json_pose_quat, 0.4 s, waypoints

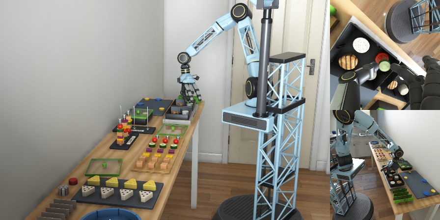R 550 51 973, -20 9 -98, -89 40 22, 30, tips 0 -29 175, 30 105 171, 0 25 178, -30 105 171. Base. Camera -1099 2315 1688, 61 -75 -27, -77 -63 0
{"arm": {"position": [0.550, 0.051, 0.973], "rotation": [0.059, 0.542, -0.833, -0.094], "gripper": 0.030, "thumb": [0.000, -0.029, 0.175], "index": [0.030, 0.105, 0.171], "middle": [0.000, 0.025, 0.178], "ring": [-0.030, 0.105, 0.171]}, "base": [0.000, 0.000, 0.000]}

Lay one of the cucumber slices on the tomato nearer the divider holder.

{"arm": {"position": [0.551, 0.051, 0.951], "rotation": [0.061, 0.526, -0.843, -0.095], "gripper": 0.015, "thumb": [0.000, -0.025, 0.175], "middle": [0.000, 0.019, 0.177], "ring": [-0.030, 0.106, 0.170]}}
